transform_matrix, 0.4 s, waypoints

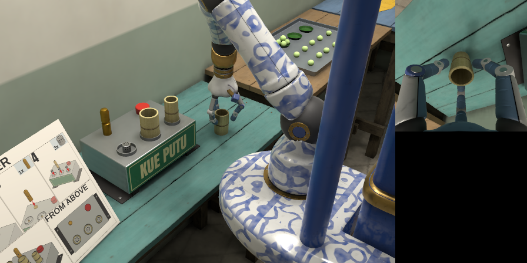R 417 -177 802, 0 1 -100, 86 50 0, 52, tips 0 -35 146, 29 17 146, -29 17 146. Base. Camera -276 788 1573, 52 -63 -57, -77 -63 0
matrix: -0.503 0.865 0.000 0.417 0.865 0.503 0.005 -0.177 0.004 0.003 -1.000 0.802; gripper: 0.052; thumb: 0.000 -0.035 0.146; index: 0.029 0.017 0.146; middle: -0.029 0.017 0.146
base: 0.000 0.000 0.000

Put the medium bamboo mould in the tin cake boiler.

matrix: -0.502 0.865 0.002 0.417 0.865 0.502 0.005 -0.177 0.003 0.004 -1.000 0.797; gripper: 0.058; thumb: 0.000 -0.037 0.147; index: 0.032 0.018 0.147; middle: -0.032 0.018 0.147
